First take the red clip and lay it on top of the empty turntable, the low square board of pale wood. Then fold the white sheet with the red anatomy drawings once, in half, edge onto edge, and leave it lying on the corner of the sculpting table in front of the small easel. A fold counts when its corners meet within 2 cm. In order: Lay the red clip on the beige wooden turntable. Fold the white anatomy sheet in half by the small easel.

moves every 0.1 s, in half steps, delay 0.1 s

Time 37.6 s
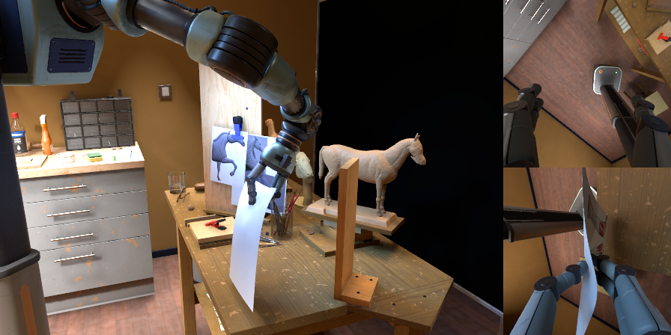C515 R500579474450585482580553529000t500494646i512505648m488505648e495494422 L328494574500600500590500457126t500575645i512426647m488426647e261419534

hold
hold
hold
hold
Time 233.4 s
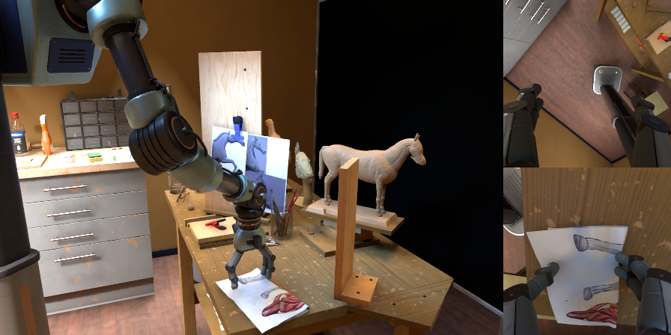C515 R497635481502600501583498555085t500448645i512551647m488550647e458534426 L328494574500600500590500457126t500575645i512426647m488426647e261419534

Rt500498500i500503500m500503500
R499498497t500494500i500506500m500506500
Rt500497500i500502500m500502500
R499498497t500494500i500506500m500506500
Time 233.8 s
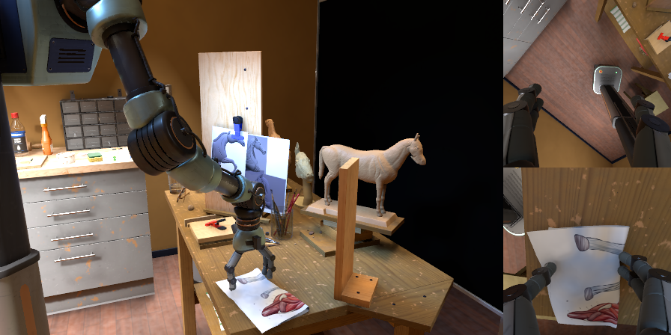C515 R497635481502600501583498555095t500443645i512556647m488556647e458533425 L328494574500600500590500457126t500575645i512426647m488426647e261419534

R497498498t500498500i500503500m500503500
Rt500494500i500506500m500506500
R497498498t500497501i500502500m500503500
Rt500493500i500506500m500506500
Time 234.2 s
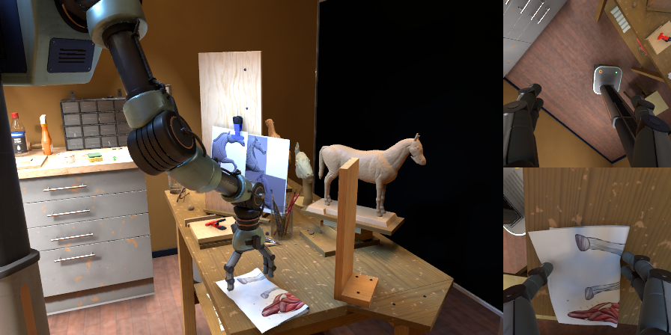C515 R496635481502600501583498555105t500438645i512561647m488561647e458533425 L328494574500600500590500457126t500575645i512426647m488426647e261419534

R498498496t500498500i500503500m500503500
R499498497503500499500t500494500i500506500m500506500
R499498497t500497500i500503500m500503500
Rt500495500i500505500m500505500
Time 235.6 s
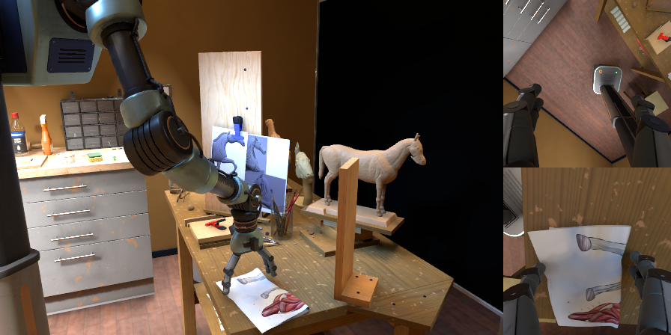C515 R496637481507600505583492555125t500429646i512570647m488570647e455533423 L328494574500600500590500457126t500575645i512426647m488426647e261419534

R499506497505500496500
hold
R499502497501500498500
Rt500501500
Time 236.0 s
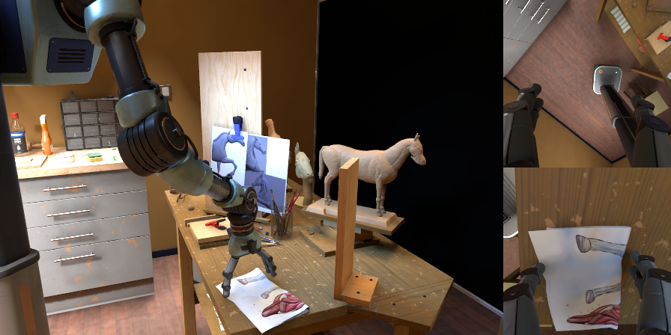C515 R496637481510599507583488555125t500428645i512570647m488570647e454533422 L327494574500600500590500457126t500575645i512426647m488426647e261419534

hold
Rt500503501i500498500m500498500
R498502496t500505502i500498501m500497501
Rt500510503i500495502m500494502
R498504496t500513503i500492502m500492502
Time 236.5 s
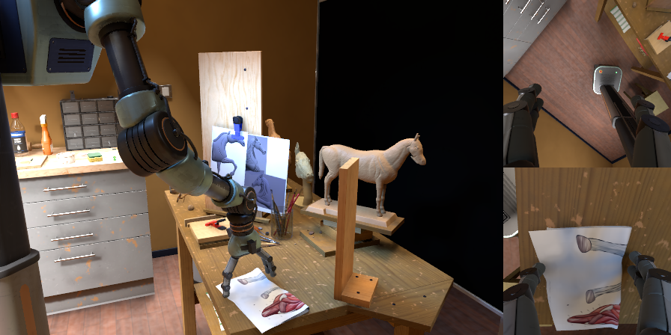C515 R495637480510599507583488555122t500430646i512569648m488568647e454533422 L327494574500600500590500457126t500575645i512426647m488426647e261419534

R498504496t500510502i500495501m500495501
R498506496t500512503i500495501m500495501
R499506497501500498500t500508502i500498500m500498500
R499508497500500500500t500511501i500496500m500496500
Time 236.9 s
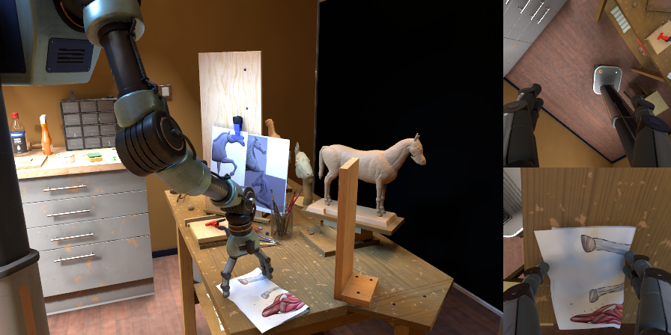C515 R494637480509599506583489555110t500435647i512562649m488561649e454533422 L327494574500600500590500457126t500575645i512426647m488426647e261419534

R501510498499500502500t500507501i500499500m500499500
R501510498499500502500t500510501i500497500m500496500
R501508498499500502500t500508500i500498499m500498499
R499510497498500503500t500511501i500496500m500496500
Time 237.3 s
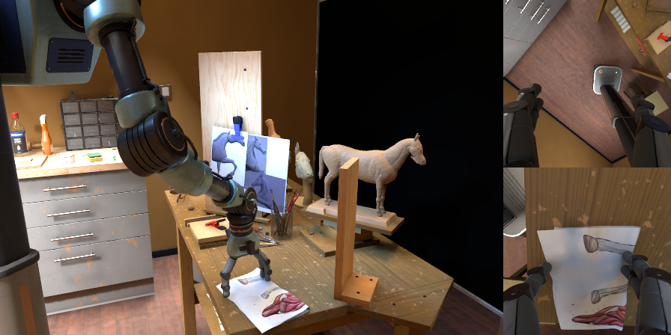C515 R494638479506600504583493555102t500439647i512559649m488558649e455534423 L327494574500600500590500457126t500575645i512426647m488426647e261419534

R499510497498500503500t500508500i500498499m500498499
R499508497498500503500t500512501i500495500m500495500
R499508497499500502500i500494500m500494500
R499508497499500502500t500512500i500494500m500494500
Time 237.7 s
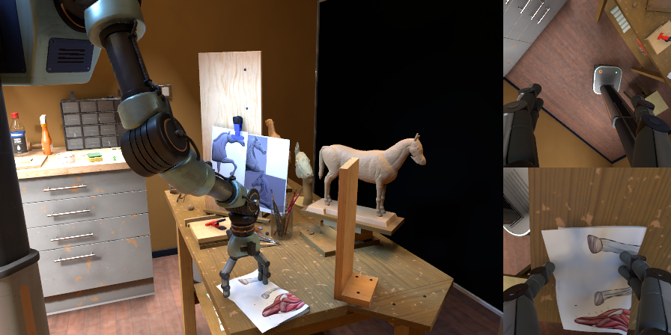C515 R493639479502600501583498555094t500443646i512555648m488555648e455534425 L327494574500600500590500457126t500575645i512426647m488426647e261419534

R498508496t500511500i500494500m500494500
R496508495t500510500i500493500m500493500
R494508494t500509500i500493500m500493500
R494508494t500509499i500492499m500492499
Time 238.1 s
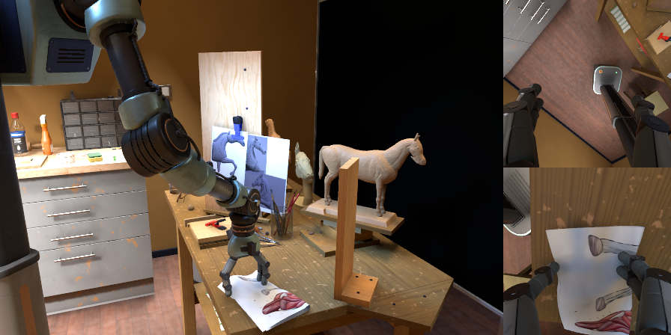C515 R493639479501600501583499555084t500451646i512552648m488551648e455534425 L327494574500600500590500457126t500575645i512426647m488426647e261419534

R494508494t500510499i500492499m500492499
Rt500510499i500492499m500492499
R498506496t500507500
Rt500505500i500496500m500495500
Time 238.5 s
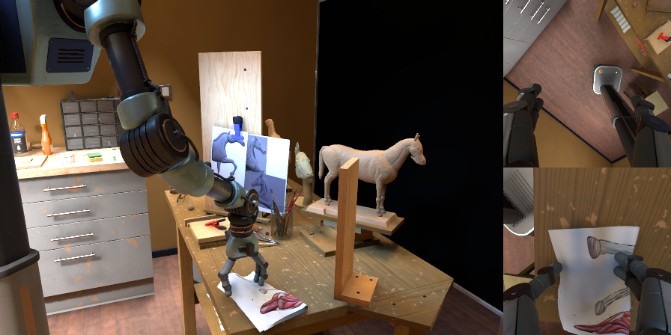C515 R492639478501600501583499555074t500455645i512546647m488547646e455534425 L327494574500600500590500457126t500575645i512426647m488426647e261419534

Rt500504500
Rt500504500i500497500m500495500
R501506498499500502500t500503500i500498500
R501506498498500503500t500501500i500499500m500498500
R503506499t500505500i500496500m500496500
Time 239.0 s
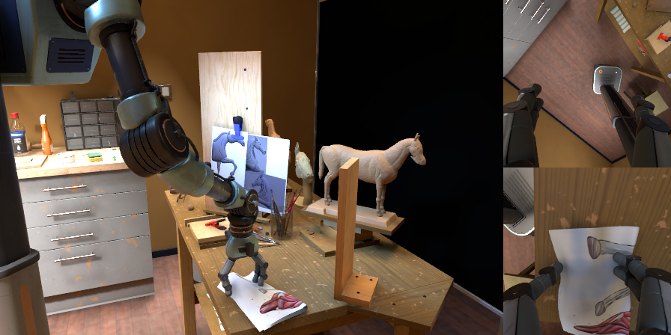C515 R492639478501600500583499555073t500455645i512545646m488546646e455534425 L327494574500600500590500457126t500575645i512426647m488426647e261419534

R504506500t500509499i500493500m500493500
R506506501t500512499i500492500m500491500
R506506501t500513499i500491500m500491500
Rt500509499
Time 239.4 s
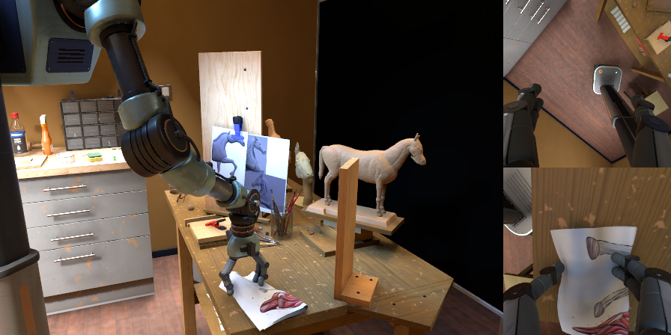C515 R493639479501600500583499555064t500460645i512541646m488543646e455535426 L327494574500600500590500457126t500575645i512426647m488426647e261419534

Rt500506500
Rt500504500
Rt500502500i500497500
Rm500497500
Rt500501500
R499506497498500503500t500500501i500498500
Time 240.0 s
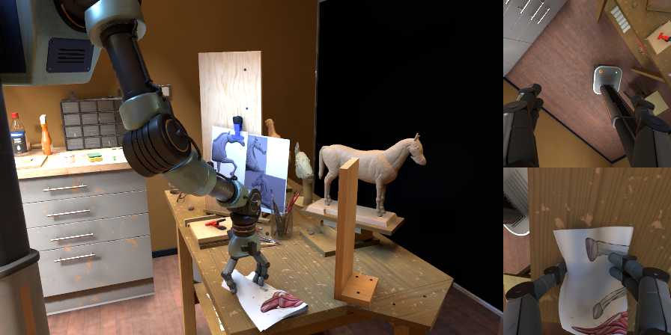C515 R493639479501600500583499555059t500463645i512539646m488541646e456535426 L327494574500600500590500457126t500575645i512426647m488426647e261419534

Rt500498501i500500501m500498501
R499504497497500505500t500497501
R499504497496500507500t500498500i500501501
R501504498496500507500
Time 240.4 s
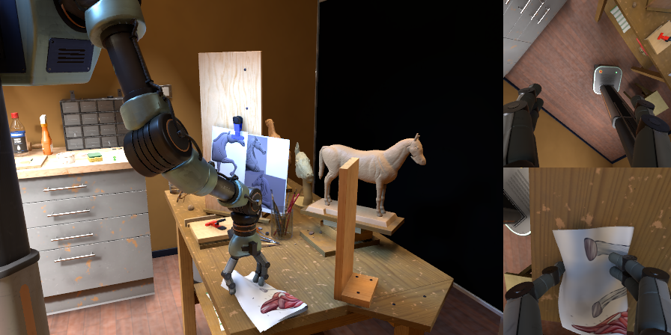C515 R493639479499600499583501555065t500458646i512539647m488541646e456535427 L327494574500600500590500457126t500575645i512426647m488426647e261419534

R499504497496500507500
R499504497496500507500t500503499i500498500
Rt500506499i500496500m500496500
R499506497497500505500
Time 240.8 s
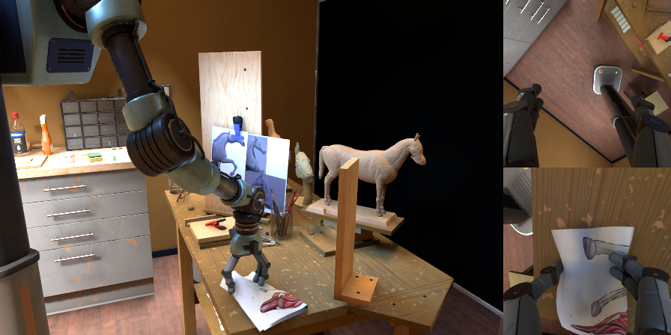C515 R493638479497600498583504555065t500458645i512539646m488541646e457535428 L327494574500600500590500457126t500575645i512426647m488426647e261419534

R499506497497500505500
Rt500505500i500496500m500496500
hold
Rt500503500i500497500m500497500
hold
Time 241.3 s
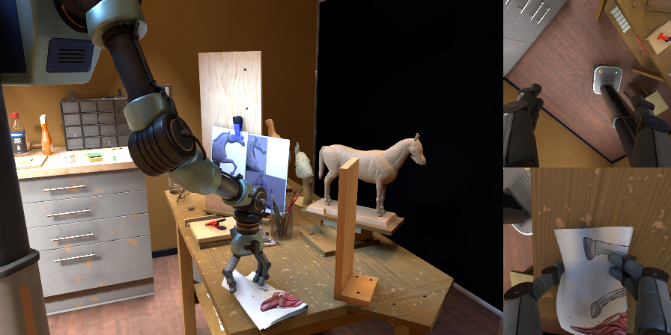C515 R494638479496600497583505555063t500459646i512538646m488540646e457535428 L327494574500600500590500457126t500575645i512426647m488426647e261419534

Rt500502500i500498500m500498500
hold
Rt500501500
R498504496497500505500i500499501m500499501
R498504496496500507500
R499504497496500507500t500504499i500497500m500497500
R499504497496500507500t500506499i500496500m500495500
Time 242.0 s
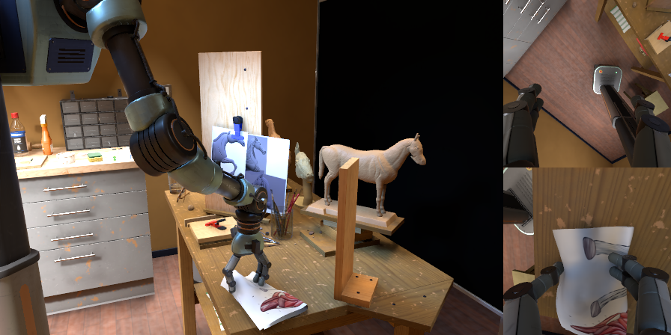C515 R494638479494600496583507555064t500458646i512539646m488541646e458535429 L327494574500600500590500457126t500575645i512426647m488426647e261419534

R499504497496500507500i500495500
R499504497496500507500t500505500i500496500
R498504496t500503500i500497500m500497500
Ri500498500
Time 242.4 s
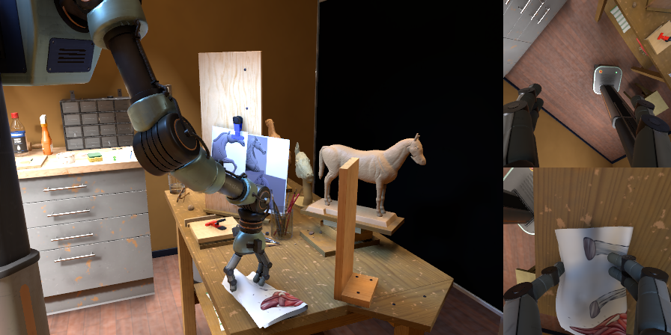C515 R494638480492600495583510555061t500460645i512537646m488540646e459535430 L327494574500600500590500457126t500575645i512426647m488426647e261419534

Rt500502500m500498501
hold
Rt500502500i500499500m500498501
R498504496498500503500t500502500
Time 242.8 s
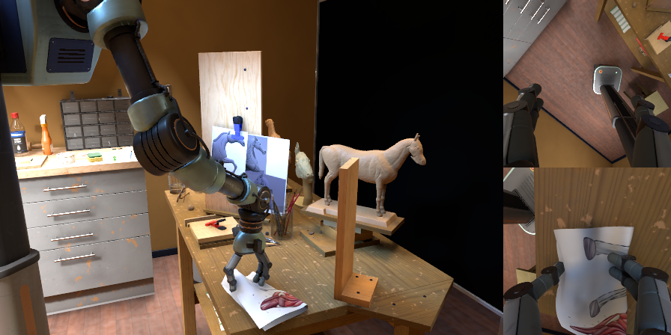C515 R494638480492600495583510555062t500459646i512537646m488540646e459535430 L327494574500600500590500457126t500575645i512426647m488426647e261419534

hold
Rm500498500
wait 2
R496506495500500500500t500501500
R496506495503500495500
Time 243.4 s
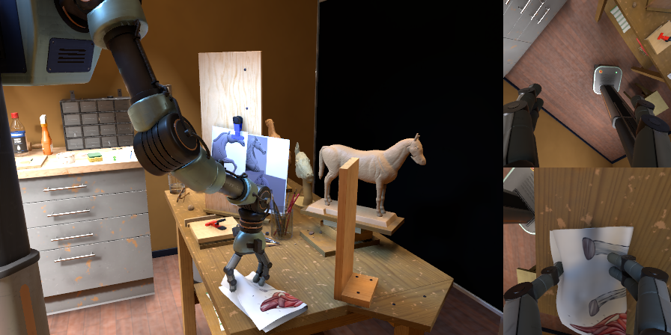C515 R494638480491599494583510555062t500459646i512537646m488540646e459535430 L327494574500600500590500457126t500575645i512426647m488426647e261419534

R496506495504500493500
R496508495506500494500t500502500
R496508495506500494500
R496506495506500494500t500503500
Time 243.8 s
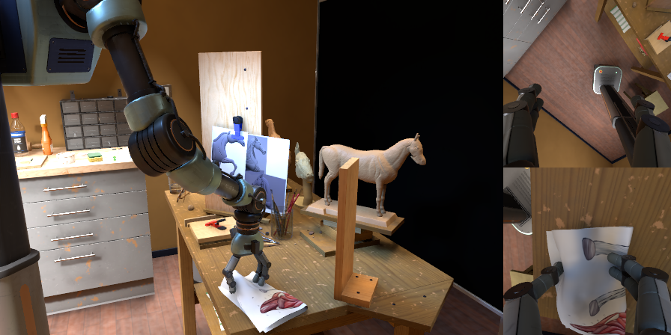C515 R494639479498600498583503556063t500459646i512537646m488540646e457535427 L327494574500600500590500457126t500575645i512426647m488426647e261419534

R496506495503500495500t500502500
R498506496503500495500
hold
hold
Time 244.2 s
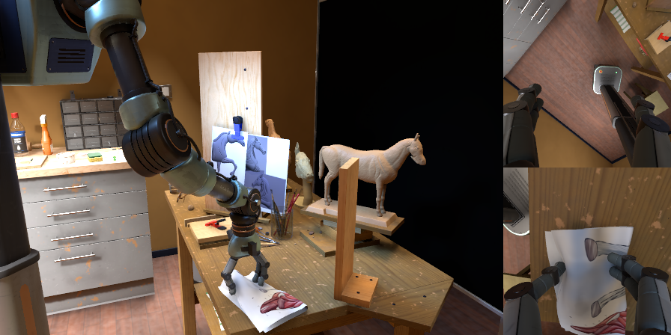C515 R493639479502600501583498556062t500460645i512537646m488541646e455534425 L327494574500600500590500457126t500575645i512426647m488426647e261419534

hold
R499506497503502495500
R498504496508502491500
R496502495511500485500t500501500
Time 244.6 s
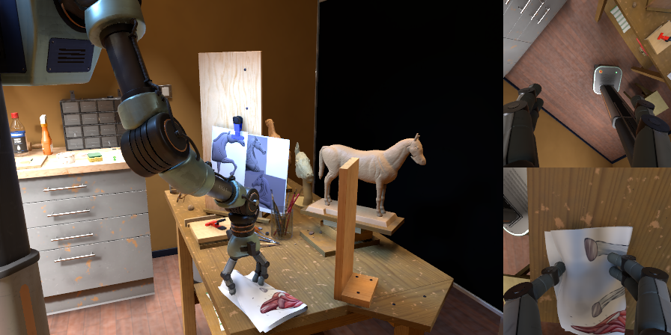C515 R493638479505600503583494555062t500460645i512537646m488540646e454534424 L327494574500600500590500457126t500575645i512426647m488426647e261419534

R496500495513500482500
R496500495516500477500
R496498495517500475500
R496498495518500476500
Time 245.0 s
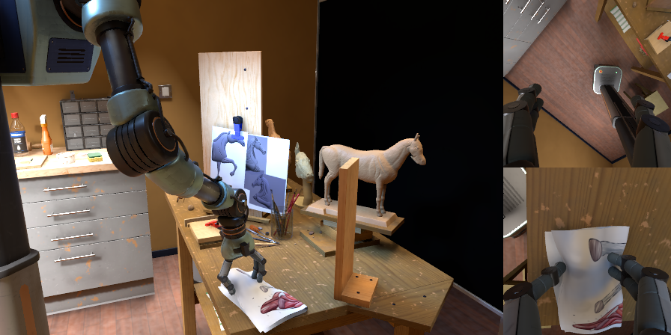C515 R492637479519598512581478554061t500460645i512537646m488539646e450532417 L327494573500600500590500457126t500575645i512426647m488426647e261419534

R498500496517500478500
R499502497514500480500
R501502498512500484500i500499500
hold
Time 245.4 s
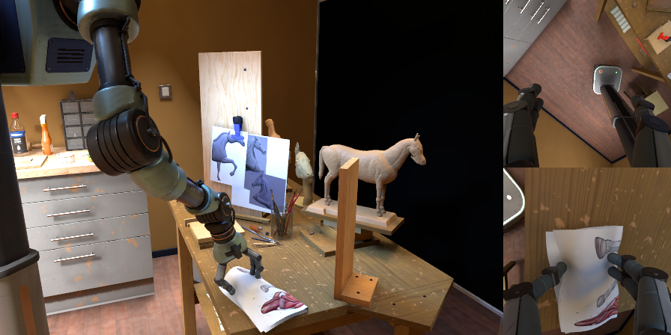C515 R492636478529593520578465552059t500462645i512537646m488539646e446531413 L327494573500600500590500457126t500575645i512426647m488426647e261419534

R503506499504502493500
R503506499502502497500t500499501i500499500m500499500
Rt500499501
Ri500498500
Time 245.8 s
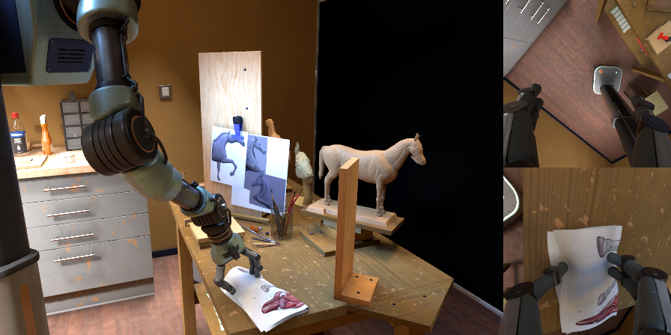C515 R492635478532592521577461551056t500464645i512536646m488538646e444530412 L327494573500600500590500457126t500575645i512426647m488426647e261419534

Rt500499501m500499500
R503506499500500500500
R503508499498500503500m500499500
R506510501492500509500m500498500
R508512502487500518500t500498500i500498500
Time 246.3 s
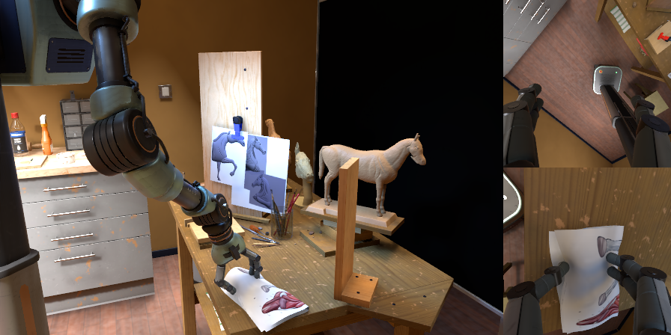C515 R492636478529594519578465552054t500465645i512535646m488537646e445531413 L327494573500600500590500457126t500575645i512426647m488426647e261419534

R510514503485500522500
R510514503485500522500t500498501
R510512503486500520500m500499500
R508512502489500519500t500499501
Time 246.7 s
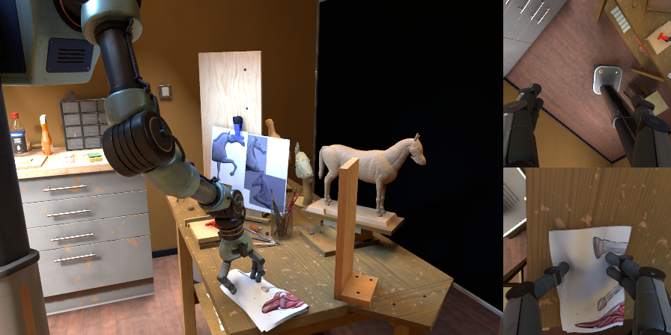C515 R493638479514599509582484555053t500465645i512534646m488536646e451533419 L327494574500600500590500457126t500575645i512426647m488426647e261419534

R506512501491500516500
R504512500491500511500
R504510500493500508500t500498500i500501500m500501500
R504508500497500505500t500497500i500503500m500503500
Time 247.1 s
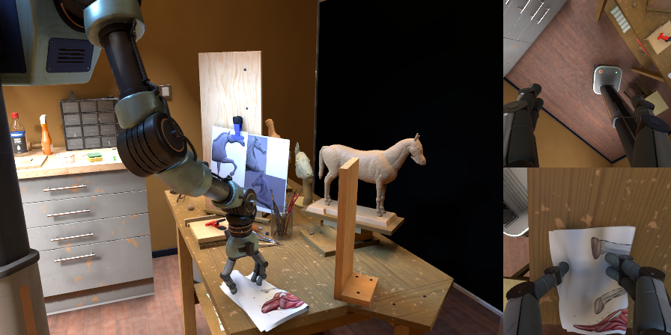C515 R493639479504600502583495556053t500464645i512534646m488535646e454534424 L327494574500600500590500457126t500575645i512426647m488426647e261419534

Rt500492501i500509500m500507500
R504506500t500492501m500509501
Rt500491501m500509501
Rt500491501m500506500
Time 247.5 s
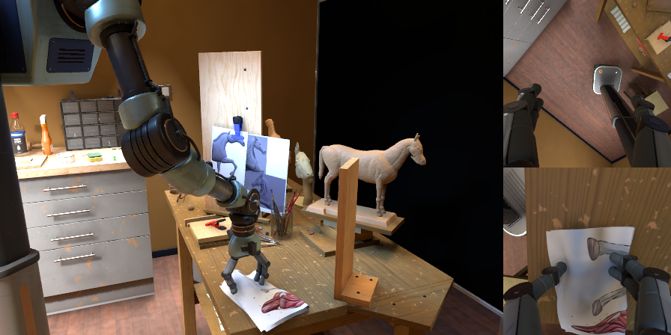C515 R494639480503600502583496556064t500460645i512542646m488541647e455534425 L327494574500600500590500457126t500575645i512426647m488426647e261419534

Rt500491501m500505500
Rt500491501
Rt500491501
Rt500491501
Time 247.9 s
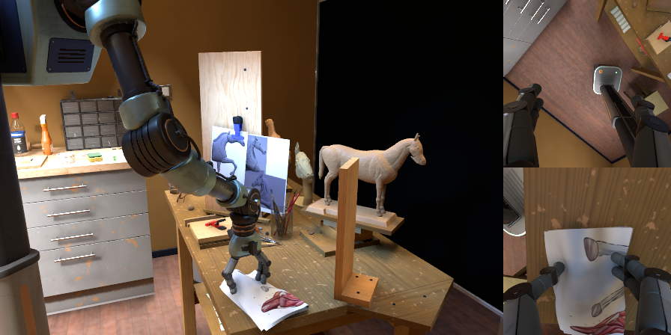C515 R494639480503600502583496556070t500457646i512542646m488545647e455534425 L327494574500600500590500457126t500575645i512426647m488426647e261419534

hold
Rm500500501
Rt500491500i500503500m500502500
R499508495t500491500m500502500
R500508496t500489499i500505500m500504499
R502508497t500489500i500503500m500504500
R502508497t500488499i500506500m500506500
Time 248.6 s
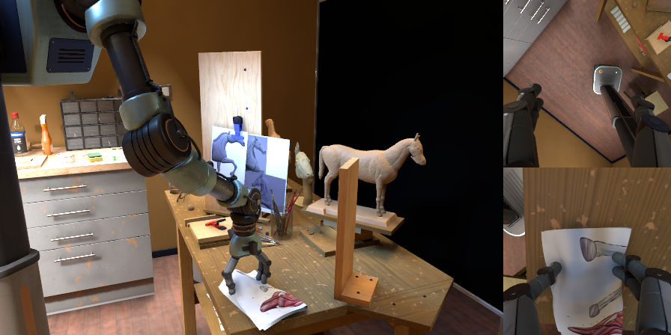C515 R495639480503600502583496556076t500452645i512544646m488547646e456535426 L327494574500600500590500457126t500575645i512426647m488426647e261419534

R502506497t500488499i500507500m500505500
R502506497t500487499i500510500m500504500
R504506498i500510500m500502500
R504504500t500495500i500511500m500501500
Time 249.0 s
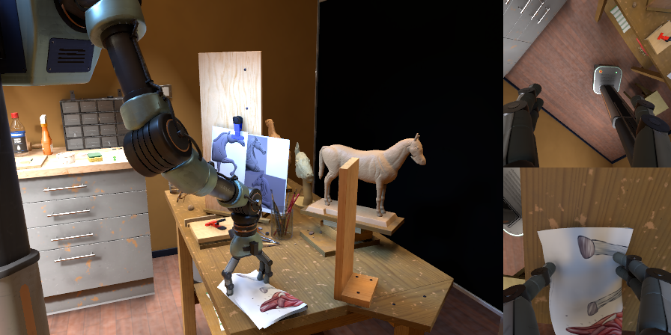C515 R495639480503600502583497555089t500442645i512546647m488551647e456535426 L327494574500600500590500457126t500575645i512426647m488426647e261419534

Ri500511500
R503504499t500500501i500511500
Rt500502501i500511499m500499500
Rt500504501i500505499m500499500
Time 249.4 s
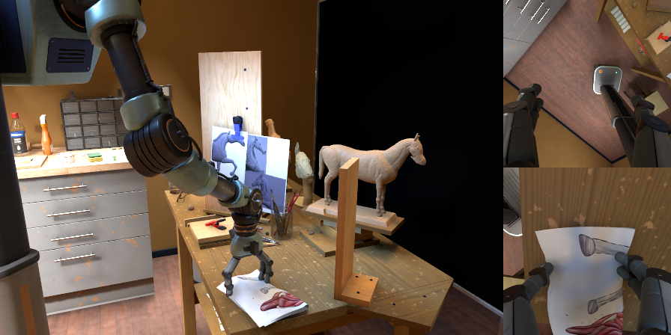C515 R495639480503600502583497555092t500442645i512549647m488552646e456535426 L327494574500600500590500457126t500575645i512426647m488426647e261419534

Rt500505500i500501499
Rt500505500i500500499
hold
hold
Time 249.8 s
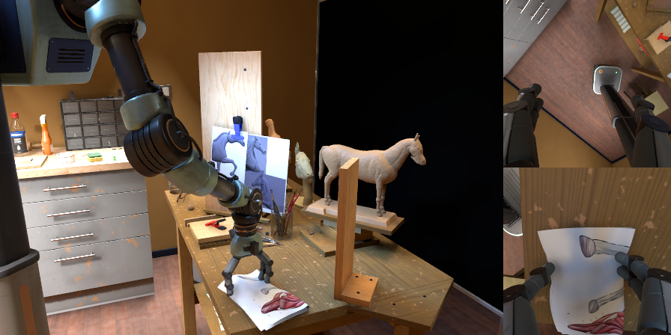C515 R495639480503600502583497555090t500443645i512548646m488552646e456535426 L327494574500600500590500457126t500575645i512426647m488426647e261419534

Rt500505501i500500501
hold
R501502498504500493500m500498500
R499498497510500487500
R498494496514500480500
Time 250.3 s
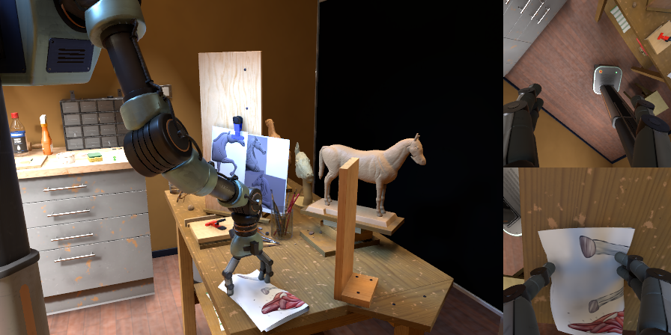C515 R495638480505600503583494555089t500444645i512548647m488552646e455534424 L327494574500600500590500457126t500575645i512426647m488426647e261419534

R498490496515500478500
R499484497512500484500i500502499
R501476498t500505500
R502474501500500500500t500502500
